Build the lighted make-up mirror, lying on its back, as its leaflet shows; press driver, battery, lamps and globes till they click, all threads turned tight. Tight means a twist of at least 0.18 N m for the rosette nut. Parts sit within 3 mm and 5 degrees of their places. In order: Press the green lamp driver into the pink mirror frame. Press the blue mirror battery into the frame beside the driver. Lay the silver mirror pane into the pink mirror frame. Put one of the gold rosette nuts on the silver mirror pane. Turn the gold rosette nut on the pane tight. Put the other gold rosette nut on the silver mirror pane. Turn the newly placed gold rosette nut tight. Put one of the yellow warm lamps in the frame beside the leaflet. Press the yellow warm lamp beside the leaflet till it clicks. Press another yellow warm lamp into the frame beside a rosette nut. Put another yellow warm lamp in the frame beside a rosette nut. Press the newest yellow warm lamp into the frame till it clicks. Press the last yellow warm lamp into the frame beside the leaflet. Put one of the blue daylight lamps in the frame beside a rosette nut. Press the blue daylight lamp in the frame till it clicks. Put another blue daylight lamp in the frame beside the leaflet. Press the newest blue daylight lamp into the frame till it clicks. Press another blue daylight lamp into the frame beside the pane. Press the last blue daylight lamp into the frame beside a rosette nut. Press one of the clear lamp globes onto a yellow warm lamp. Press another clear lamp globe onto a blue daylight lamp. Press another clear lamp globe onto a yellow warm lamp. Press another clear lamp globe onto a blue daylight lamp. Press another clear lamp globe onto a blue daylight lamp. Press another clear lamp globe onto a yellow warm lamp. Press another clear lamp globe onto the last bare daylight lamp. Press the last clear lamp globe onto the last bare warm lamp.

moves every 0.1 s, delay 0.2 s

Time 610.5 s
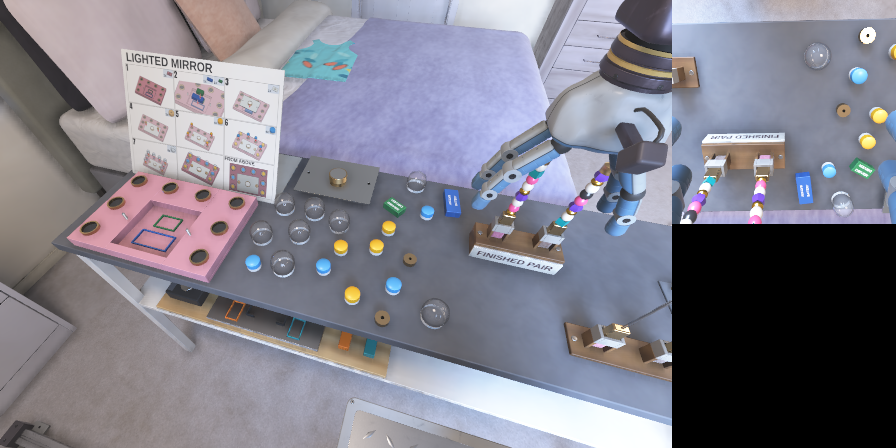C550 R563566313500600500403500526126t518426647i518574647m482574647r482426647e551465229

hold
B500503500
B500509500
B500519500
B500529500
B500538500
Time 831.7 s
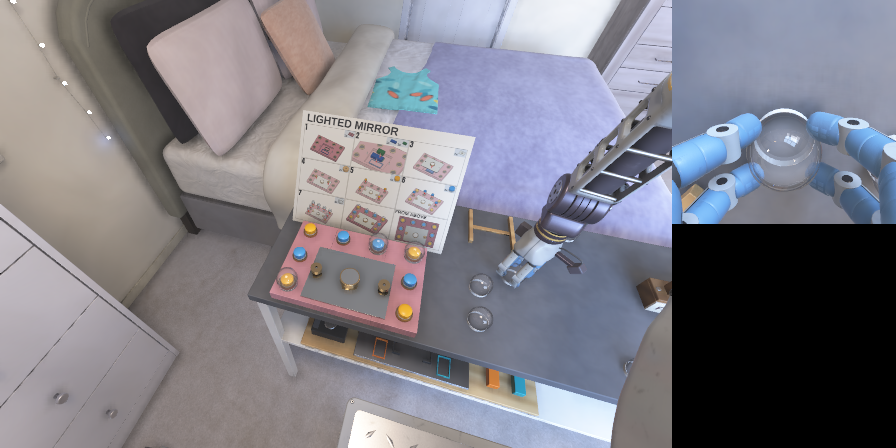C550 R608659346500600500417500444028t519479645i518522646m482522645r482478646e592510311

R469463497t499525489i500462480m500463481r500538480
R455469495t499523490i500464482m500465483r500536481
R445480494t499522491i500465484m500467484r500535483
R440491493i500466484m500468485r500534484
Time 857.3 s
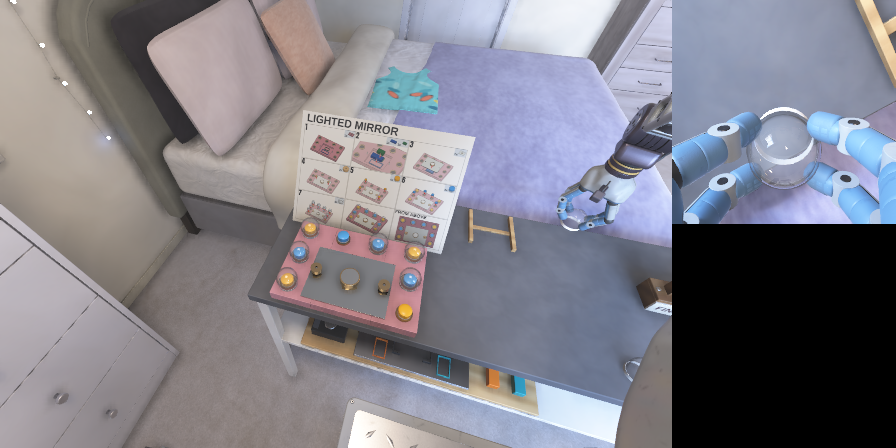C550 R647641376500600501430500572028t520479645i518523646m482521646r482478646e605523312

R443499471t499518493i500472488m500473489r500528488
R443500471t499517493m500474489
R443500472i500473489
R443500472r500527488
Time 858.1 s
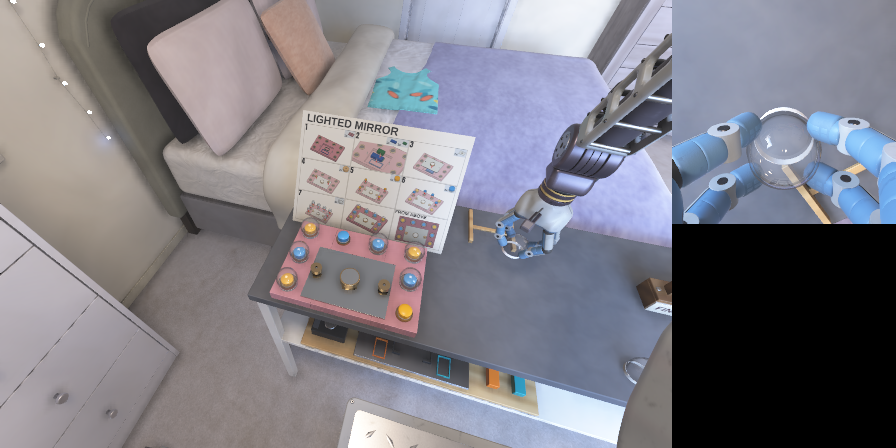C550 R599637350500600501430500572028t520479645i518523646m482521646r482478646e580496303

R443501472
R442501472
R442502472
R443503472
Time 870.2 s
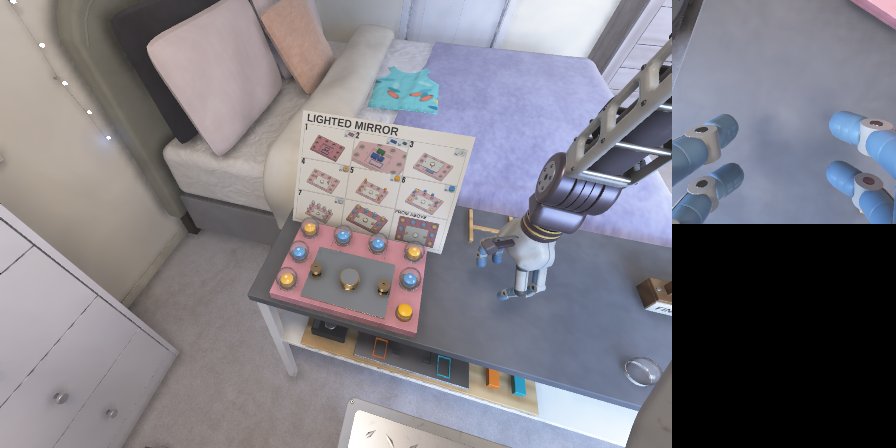C550 R583634328499600500475500597058t518463647i518537647m482537646r482464646e574485292

R558500469
R558501469
R558502469
R557505469
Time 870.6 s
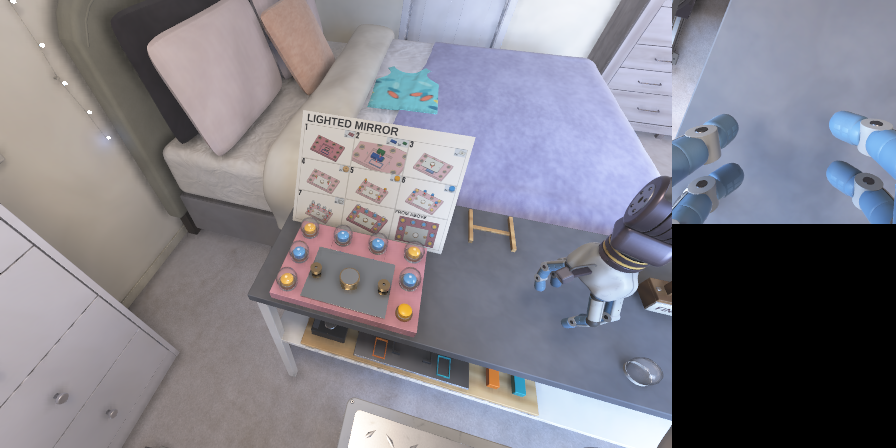C550 R611634313499600500475499597058t518463647i518537647m482537646r482464646e590485283

R556511470
R553520471
R548527474
R535528481
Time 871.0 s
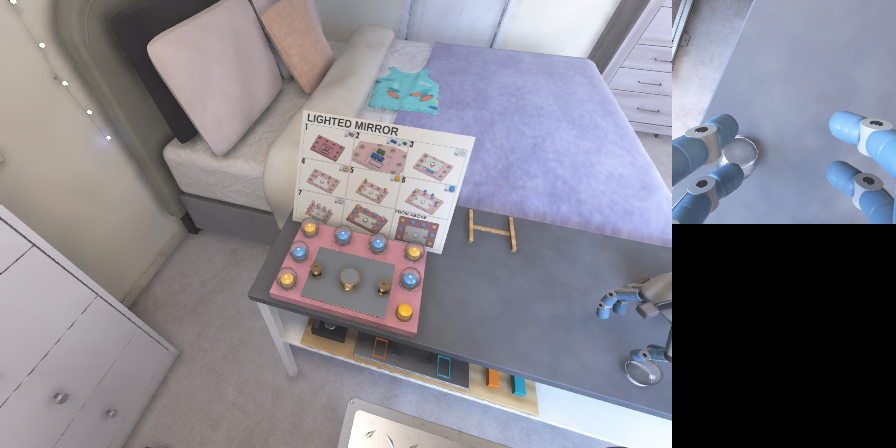C550 R635636300499600500475499597058t518463647i518537647m482537646r482464646e605489275

R522524489
R510514495
hold
hold
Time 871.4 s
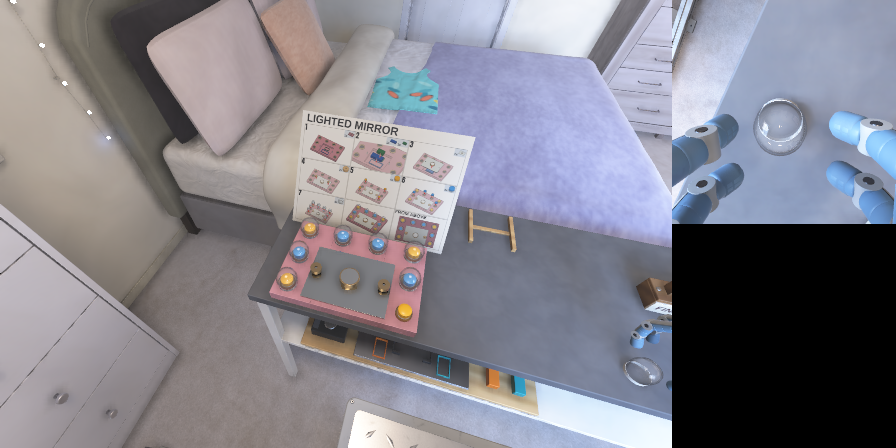C550 R651647292499600500475500597058t518463647i518537647m482537646r482464646e620499272

hold
R500513501t500502500i500498500m500499501r500501501
R500526502t500506500i500495500m500495501r500505501
R500527502t500509500i500492500m500492500r500509500
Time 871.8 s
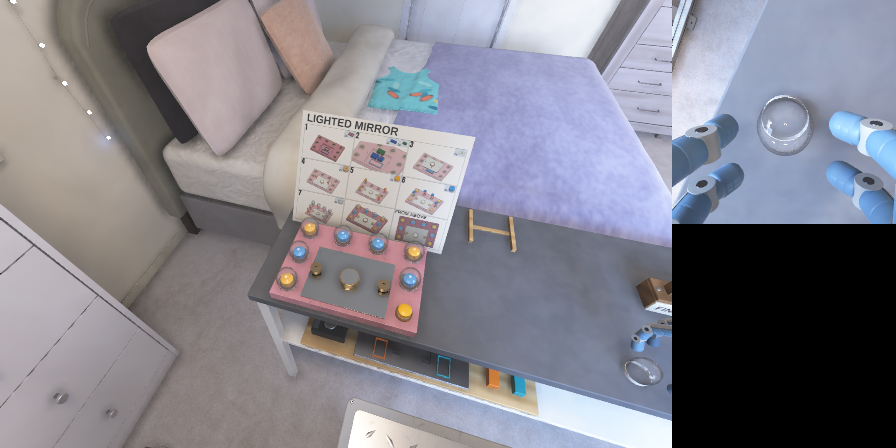C550 R652649292500600500475500597058t518463647i518537647m482537646r482464646e620500272

R500518500t500510500i500489500m500489500r500511500
R500510500t500506500i500489500m500489500r500507500
Rt500506500i500495500m500495500r500505500
R500500500i500495500m500495500r500505500
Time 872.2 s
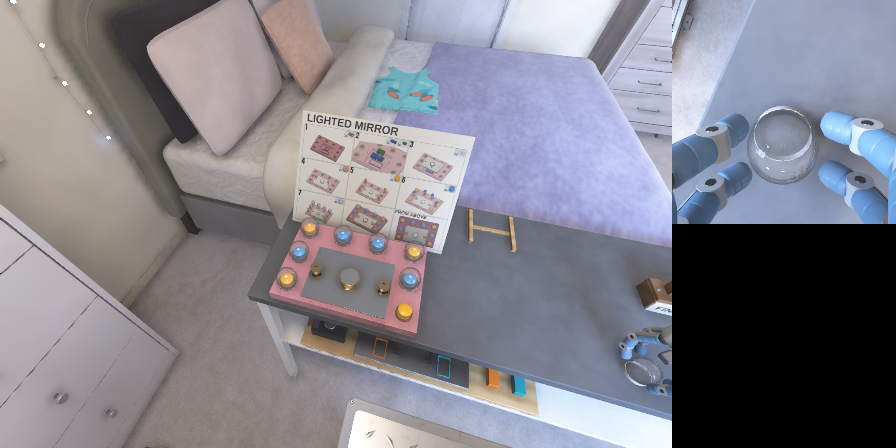C550 R652658292500600500475500597042t518472647i518530647m482530647r482471647e626507276

Rt500514495i500483494m500483494r500519494
Rt500522491i500468486m500468486r500532486
R500498500t500521491i500469486
R499489500t500515494i500477491m500477491r500523491
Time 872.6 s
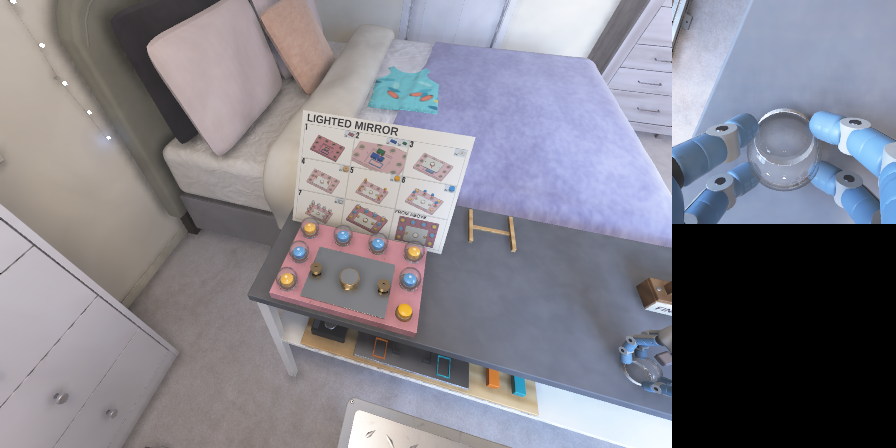C550 R652659292500600500475500597030t518477647i518524647m482523647r482477647e626508276

R495477501t500511496i500483494m500484494r500517494
R484467504500499500500t500510497i500484495m500485495r500516495
R471463508500497500500t499509497i500485495m500486495r500515495
R457469511500496500500
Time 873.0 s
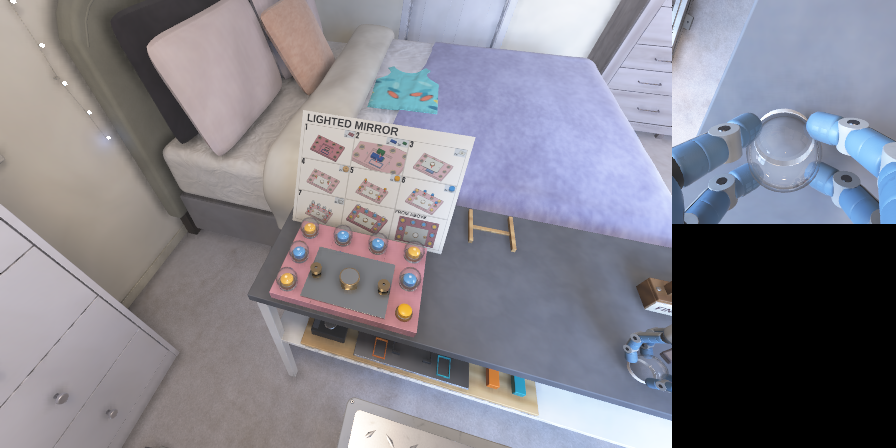C550 R651654292500600500475500597028t519479646i518523646m482522646r482478646e623504275

R447480513500495500500i500484495
R442491515500493500500t500509497i500485495m500487495r500515495
R441497515500492501500t500510497i500484495m500485495r500516495
R441499515500491501500t500509497i500485495m500486495r500515495
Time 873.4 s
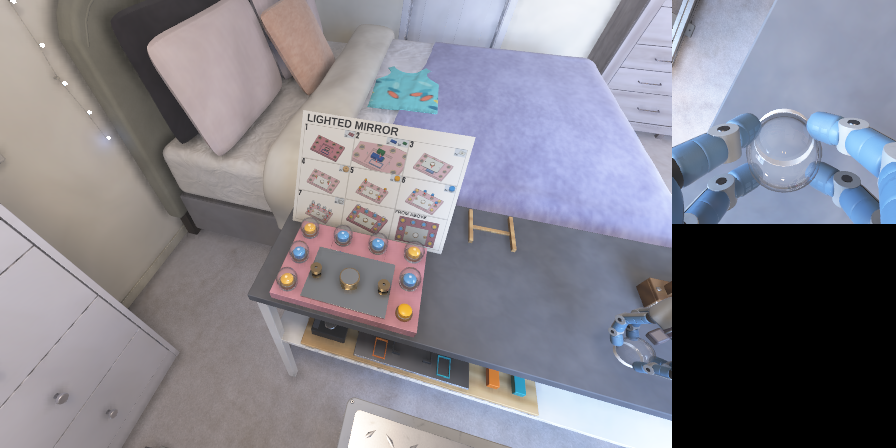C550 R637642296501600500471500596029t519478646i518523646m482522646r482477646e608491276

R441499515500491501500t499511496i500483494m500485495r500517494
R441500515500491501500t499512496i500481493m500482494r500519493
R441500515500491500500t499514495i500479492m500480493r500522492
R440500515500490500500t500515494i500477491m500479492r500523491
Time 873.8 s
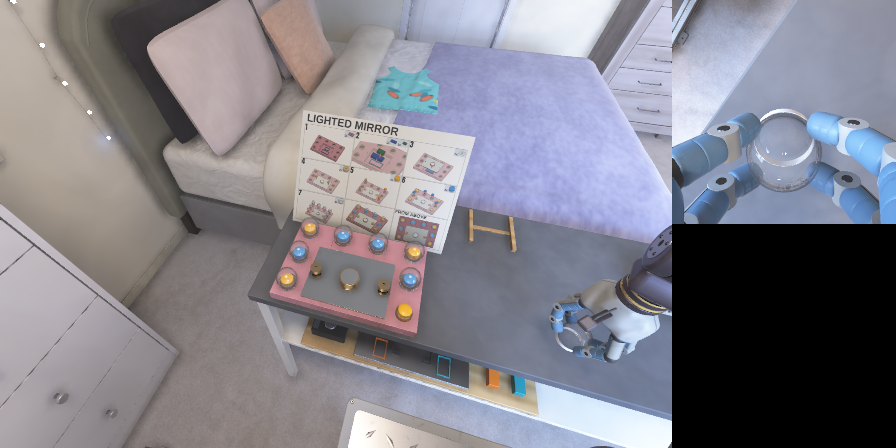C550 R608641302500600500458500591028t519478646i518523646m482522646r482477646e594487284

R440501515500490501500
R441501514500491501500t500514495i500478492
R440500515500491501500
R440501515500491500500t499515495i501476491m501478492r501524491
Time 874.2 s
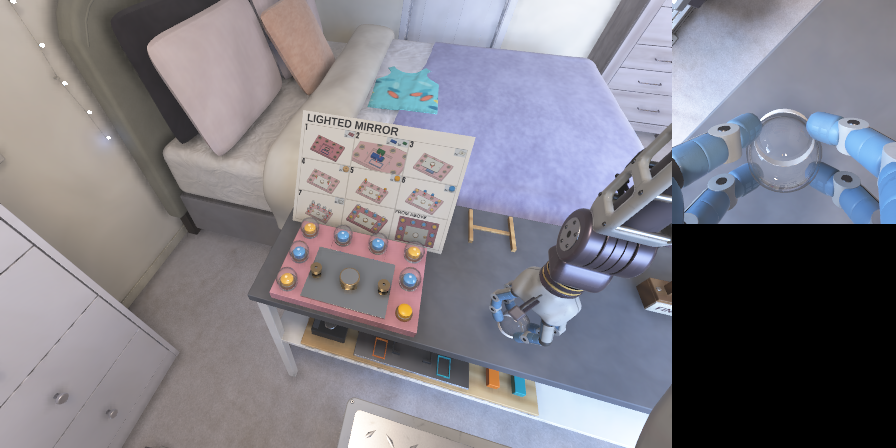C550 R583641308500600500445500584028t519479646i518523646m482522646r482478646e576485292

R440502515500492500500
R442504514501494501500r501523491
R445506513501495501500t499514495i501478492m501479492r501523491
R456507511500496501500i501479492m501480493r501522492
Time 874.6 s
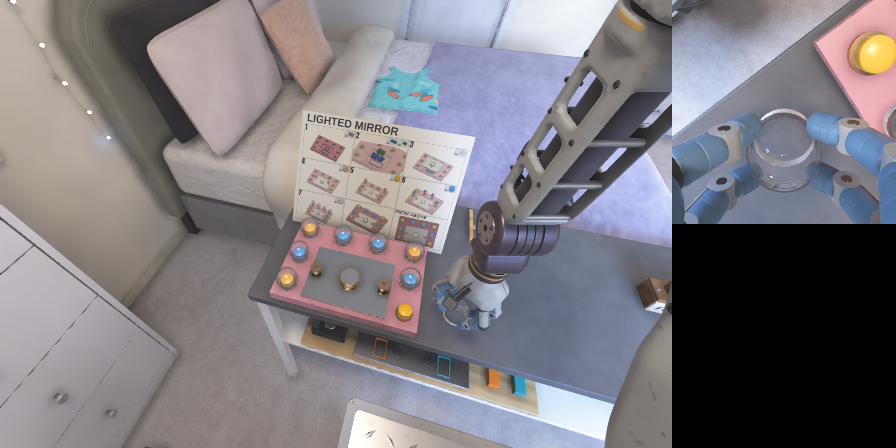C550 R560641313501600500436501577028t519479646i518522646m482522646r482478646e556486297

R469507508500497500500t499513495i501480493m501481493r501521492
R485505505i501480493m501481493r501521492
Rt499508497i501487496m501488496r501514495
R500500500500500501500i501486495m501487496r501514495
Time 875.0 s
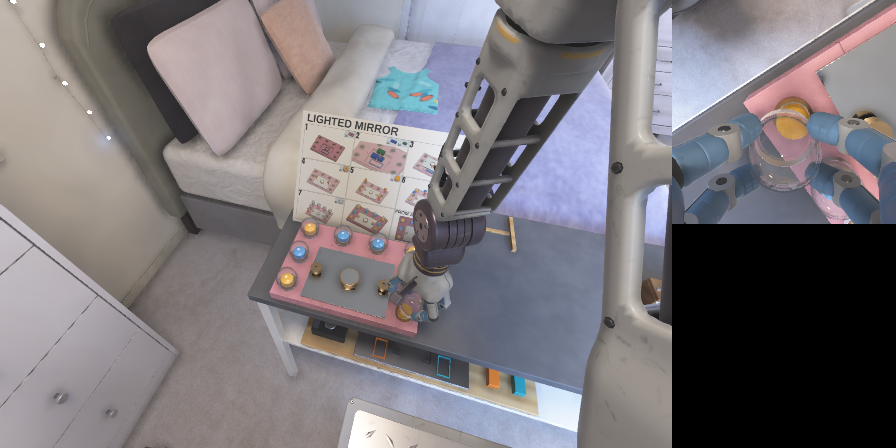C550 R538644318501600500430500572028t519479646i518523646m482522646r482478646e541489300

Ri501485495m501487496r501515495
Rt500511496i501483494m501484495r501518494
R501502500t500513496i501481493m501482494r501520493
R501511501i501481493m501482494r501520493
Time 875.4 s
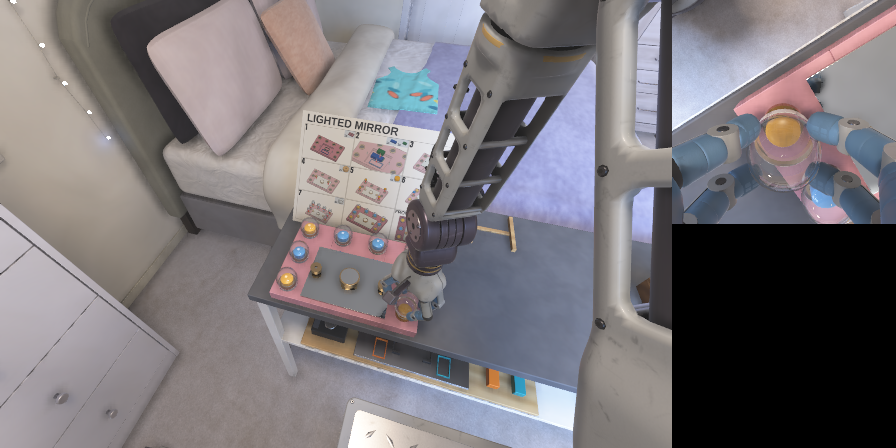C550 R537644318500600500430500572029t518478646i518523646m482522646r482477646e541489301

R502519501i501481493m501482494r501520493
R501519501t499512496i501481493m501483494r501519493
R500513500t499511496i501482494m501484495r501518494
R500507500t499510496i501483494m501485495r501517494
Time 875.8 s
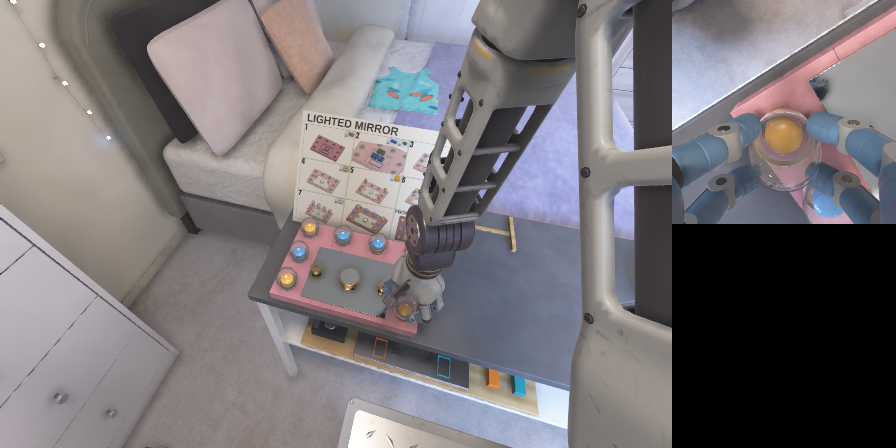C550 R537649319500600500430500571028t519479646i518523646m482522646r482477646e540493305

Ri501483494m501485495r501517494
Ri501484494m501485495r501517494
Rt500512496i501482493m501483494r501518493
Rt500513496i501480493m501481494r501520493
